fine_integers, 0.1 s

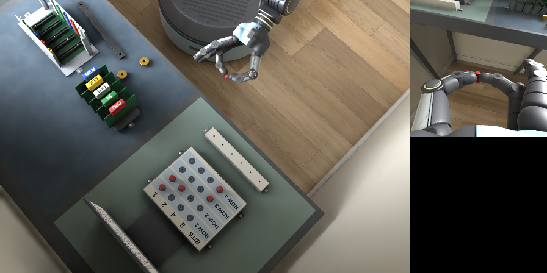R 715 166 741, 83 -34 -44, -36 -93 5, 4, tips 0 -16 158, 30 100 173, 0 11 160, -30 100 174. Base. Camera 1255 201 1783, -31 -4 -95, -27 96 4
71472,16566,74067,24487,-4104,15064,427,0,-1640,15801,3034,10006,17316,0,1117,15998,-3034,10039,17384,0,0,0

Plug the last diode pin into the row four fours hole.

73378,18235,79038,23580,-3932,16124,0,0,-1429,15663,3034,9974,17332,0,531,15698,-3034,10069,17372,-2,0,-3
